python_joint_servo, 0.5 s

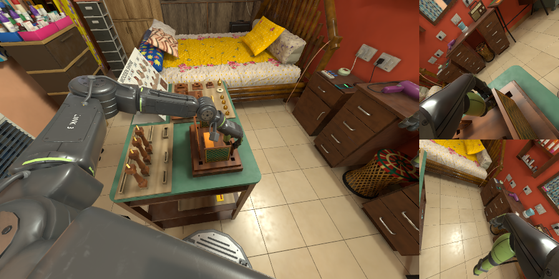R joints 101 73 -66 124 -102 101 -119, 409 -321 1118, 0 0 -100, 96 -26 0, 96, tips 15 -12 123, 21 106 124, 4 106 125, -13 107 122, -28 104 102. L joints 90 37 -108 98 92 -35 -8, 484 53 854, 1 0 -100, -39 92 0, 1, tips 16 -42 124, 22 -58 125, 4 -58 125, -10 -40 67, -21 -39 60. Torso joints 388. Base. Head 18 50. Camera 95 23 1353, 61 20 -77, 31 -95 0
right.servo_j([1.771, 1.266, -1.150, 2.156, -1.772, 1.769, -2.079])
right.gripper.move(0.096)
right.move_thumb(0.015, -0.012, 0.123)
right.move_index(0.021, 0.106, 0.124)
right.move_middle(0.004, 0.106, 0.125)
right.move_ring(-0.013, 0.107, 0.122)
right.move_little(-0.028, 0.104, 0.102)
left.servo_j([1.564, 0.637, -1.877, 1.711, 1.607, -0.618, -0.147])
left.gripper.move(0.001)
left.move_thumb(0.016, -0.042, 0.124)
left.move_index(0.022, -0.058, 0.125)
left.move_middle(0.004, -0.058, 0.125)
left.move_ring(-0.010, -0.040, 0.067)
left.move_little(-0.021, -0.039, 0.060)
torso.move(0.388)
base.move(0.000, 0.000, 0.000)
head.move(0.314, 0.874)

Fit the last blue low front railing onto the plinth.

left.servo_j([1.543, 0.632, -1.882, 1.701, 1.591, -0.603, -0.149])
left.gripper.move(0.000)
left.move_thumb(0.016, -0.054, 0.119)
left.move_index(0.021, -0.052, 0.123)
left.move_middle(0.005, -0.052, 0.123)
left.move_ring(-0.011, -0.040, 0.066)
